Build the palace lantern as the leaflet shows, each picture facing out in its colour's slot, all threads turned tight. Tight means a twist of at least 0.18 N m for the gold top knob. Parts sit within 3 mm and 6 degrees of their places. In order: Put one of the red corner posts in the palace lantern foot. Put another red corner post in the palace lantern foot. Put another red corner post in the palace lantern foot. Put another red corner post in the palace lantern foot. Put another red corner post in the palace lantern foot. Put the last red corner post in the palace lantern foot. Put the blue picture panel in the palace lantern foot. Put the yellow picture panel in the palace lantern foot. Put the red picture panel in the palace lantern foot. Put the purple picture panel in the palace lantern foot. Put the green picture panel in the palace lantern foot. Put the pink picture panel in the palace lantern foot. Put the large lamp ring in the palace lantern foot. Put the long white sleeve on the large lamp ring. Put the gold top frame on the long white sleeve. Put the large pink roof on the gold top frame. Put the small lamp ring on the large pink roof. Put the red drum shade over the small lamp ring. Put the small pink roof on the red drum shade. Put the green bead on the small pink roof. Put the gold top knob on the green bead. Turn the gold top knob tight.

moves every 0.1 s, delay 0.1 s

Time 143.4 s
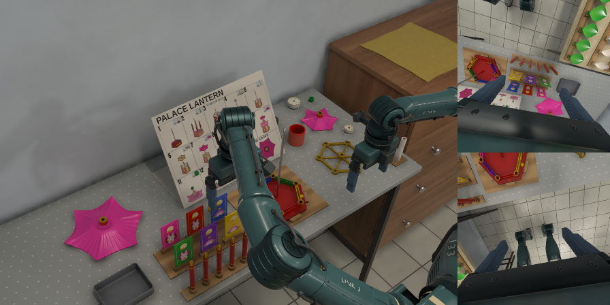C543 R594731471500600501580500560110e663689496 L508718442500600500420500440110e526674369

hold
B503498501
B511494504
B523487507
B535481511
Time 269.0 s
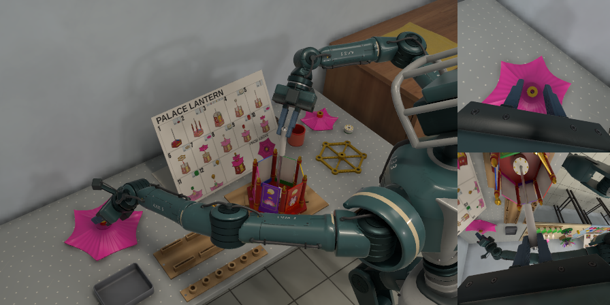C543 R542730508471572437591500459015e631691559 L414782480439574527541501591041e506720422

R501548500
R500547500
R500547500
R500544500e496521501
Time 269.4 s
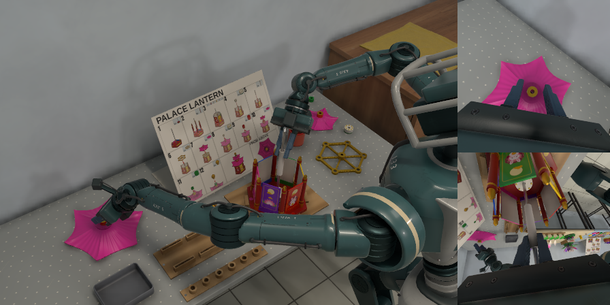C543 R542750508471572437591500459015e630701561 L414782480439574527541501591041e506720422

R501538500e497516500
R500528500
R500517500
R500507501
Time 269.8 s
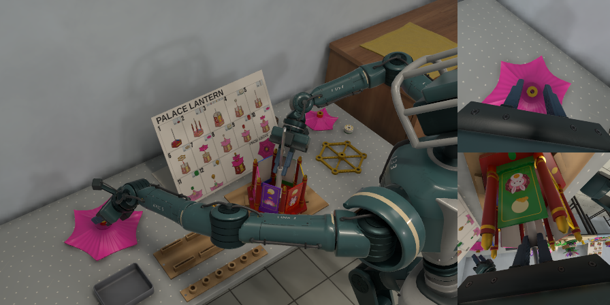C543 R542766508471572437591500459015e629709561 L414782480439574527541501591041e506721422

hold
R500501500
hold
R500501500500500500513
hold
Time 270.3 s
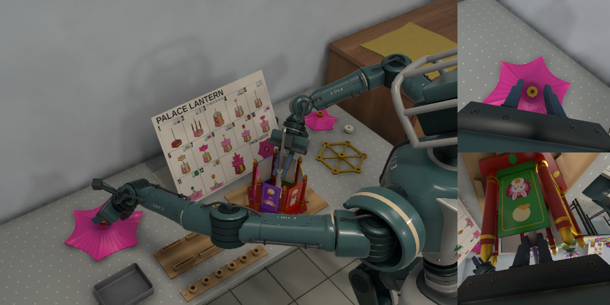C543 R542768509471572437591500459015e628710561 L414782480439574527541501591041e506720422

hold
hold
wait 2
R502495504
R504489509
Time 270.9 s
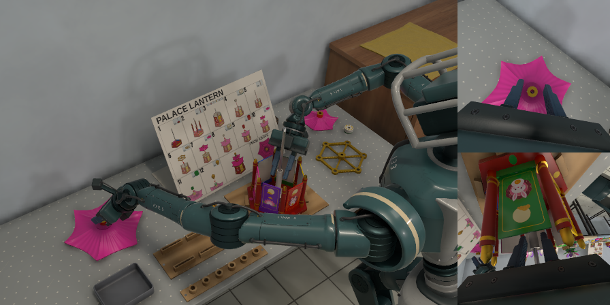C543 R542768509471572437591500459028e628710561 L414782480439574527541501591041e506720422

R507482516
R510478520500500500516
R515474525
R522474529
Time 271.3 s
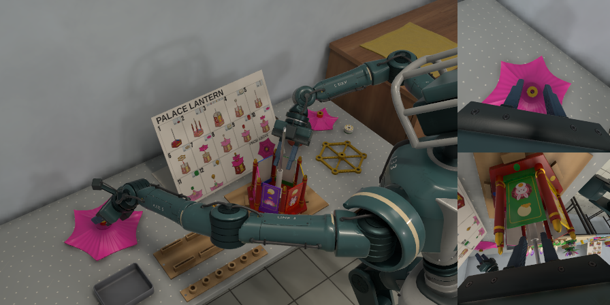C543 R545761514471572437591500458028e633707563 L414782480439574527541501591041e506720422

R533483533501500500500
R543496536e545497512
R548512535e547503510
R548525533500500499500e546509507
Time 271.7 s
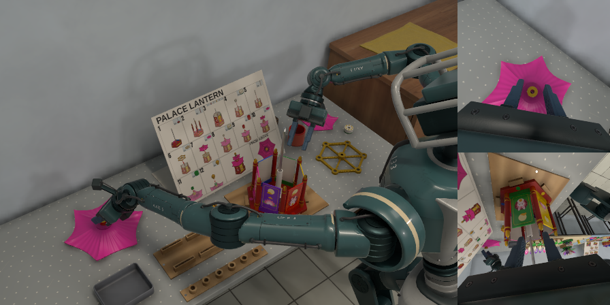C543 R558754528471573438591501458040e648704568 L414782480439574527541501591041e506720422

R547534532
R546536532
R545535532
R545535532501500499500
